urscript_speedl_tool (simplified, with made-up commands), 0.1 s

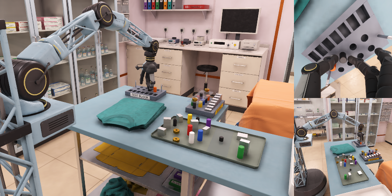R 19 470 1545, -2 100 5, -31 -5 95, 25, tips 0 -25 176, 30 97 174, 0 24 178, -30 98 175. Base. Camera 537, 0 34 94, 100 0 0

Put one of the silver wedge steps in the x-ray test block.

speedl(in_tool([0.000, 0.002, -0.013, 0.00, 0.00, 0.00]), a=5)
rq_move(209)
set_thumb([0.000, -0.011, 0.000])
set_index([0.000, 0.086, -0.048])
set_middle([0.000, 0.000, 0.000])
set_ring([0.000, 0.076, -0.043])
set_base([0.000, 0.000, 0.00])
